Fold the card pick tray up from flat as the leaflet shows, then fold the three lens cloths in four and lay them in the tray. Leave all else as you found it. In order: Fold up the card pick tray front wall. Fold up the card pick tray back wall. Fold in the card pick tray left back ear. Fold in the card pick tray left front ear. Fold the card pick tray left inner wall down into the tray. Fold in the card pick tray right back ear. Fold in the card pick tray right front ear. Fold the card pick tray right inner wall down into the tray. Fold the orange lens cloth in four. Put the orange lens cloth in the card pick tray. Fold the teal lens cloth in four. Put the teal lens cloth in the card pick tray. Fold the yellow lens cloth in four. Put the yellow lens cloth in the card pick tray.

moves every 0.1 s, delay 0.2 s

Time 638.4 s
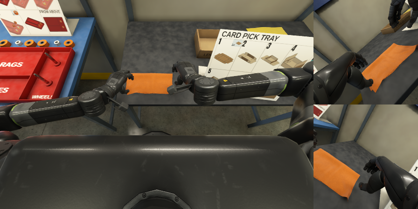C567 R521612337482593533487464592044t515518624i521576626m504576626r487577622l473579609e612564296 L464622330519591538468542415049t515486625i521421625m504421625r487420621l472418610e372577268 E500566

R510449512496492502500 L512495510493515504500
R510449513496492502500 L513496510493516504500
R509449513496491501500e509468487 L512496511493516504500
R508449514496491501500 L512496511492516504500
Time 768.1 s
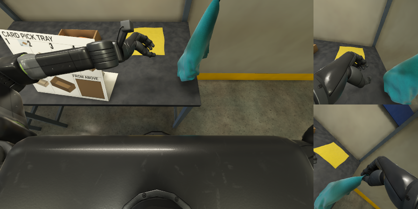C567 R541542352505597526484476596000t513543624i522550626m503549626r487547622l472549609e615517286 L493589351574564520520507402030t515476624i521431625m504431625r487430621l472428609e386564297 E500566

hold
hold
hold
hold
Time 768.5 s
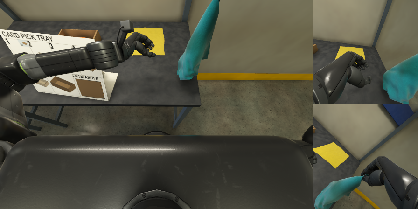C567 R541542352505597526484476596000t513543624i522550626m503549626r487547622l472549609e615517286 L493589351574564520520507402030t515476624i521431625m504431625r487430621l472428609e386564297 E500566

hold
hold
hold
hold
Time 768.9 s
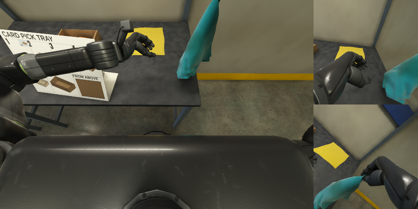C567 R541542352505597526484476596000t513543624i522550626m503549626r487547622l472549609e615517286 L493589351574564520520507402030t515476624i521431625m504431625r487430621l472428609e386564297 E500566

hold
hold
hold
hold
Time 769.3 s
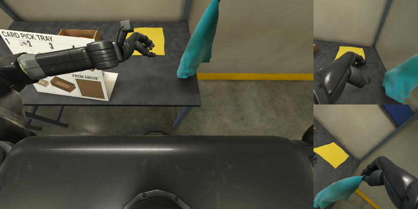C567 R541542352505597526484476596000t513543624i522550626m503549626r487547622l472549609e615517286 L493589351574564520520507402030t515476624i521431625m504431625r487430621l472428609e386564297 E500566

hold
hold
hold
hold
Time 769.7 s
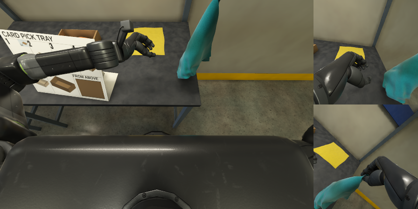C567 R541542352505597526484476596000t513543624i522550626m503549626r487547622l472549609e615517286 L493589351574564520520507402030t515476624i521431625m504431625r487430621l472428609e386564297 E500566

hold
hold
hold
hold
